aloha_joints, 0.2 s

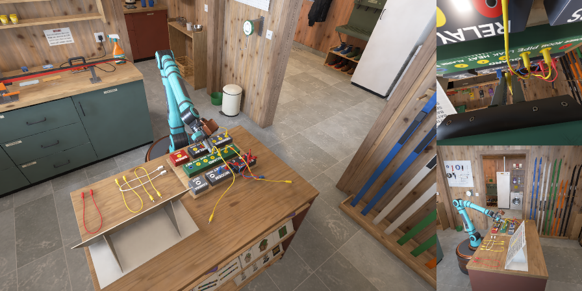R joints -10 -26 132 45 23 -53, 545 146 109, 75 41 -52, -48 88 0, 12. Base. Camera 1442 -65 979, -71 20 -67, 23 97 4
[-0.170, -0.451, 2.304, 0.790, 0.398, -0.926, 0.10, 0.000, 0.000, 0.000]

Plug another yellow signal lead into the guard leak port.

[-0.169, -0.450, 2.311, 0.803, 0.394, -0.940, 0.00, 0.000, 0.000, 0.000]
